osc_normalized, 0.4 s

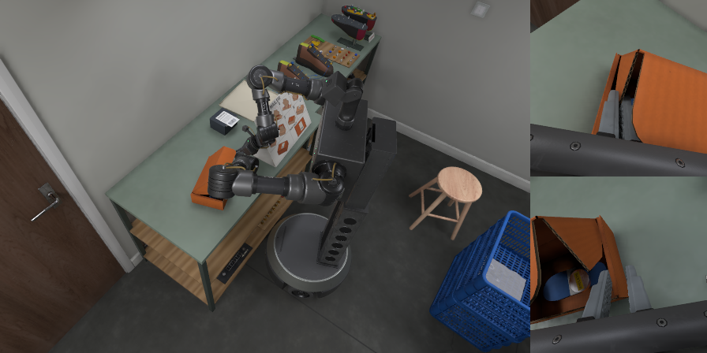R 502 -64 126, 68 5 -74, -12 -98 -18, 20. L 539 186 137, 73 -2 -68, 3 -100 7, 3. Base. Camera 195 1020 1443, 8 -59 -80, -97 -22 6

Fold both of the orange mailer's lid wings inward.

[-0.016, -0.010, 0.190, 0.228, 0.293, -0.258, 0.28, 0.000, 0.000, 0.000, 0.000, 0.000, 0.000, 0.91, 0.000, 0.000, 0.000]
